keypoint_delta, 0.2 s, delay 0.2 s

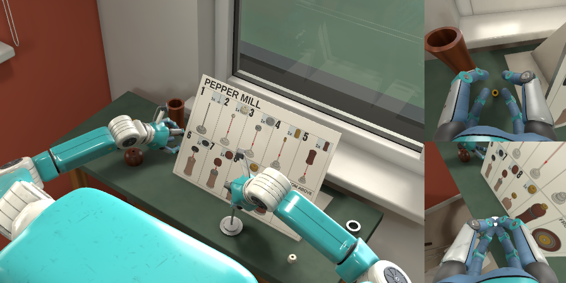R 60 961 897, -27 73 63, 85 49 -20, 1, tips 0 -9 123, 9 0 123, 0 6 122, -6 0 122. L -104 1064 1222, 61 56 56, 77 -58 -26, 34, tips 0 24 123, 24 0 123, 0 -24 123, -24 0 123. Camera 1121, 0 66 75, 100 0 0

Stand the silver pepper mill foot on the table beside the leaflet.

R494501514503502500496498502t500504498i494500497m500498499r502500499 L500500500503497499496503501t500500500i500500500m500500500r500500500
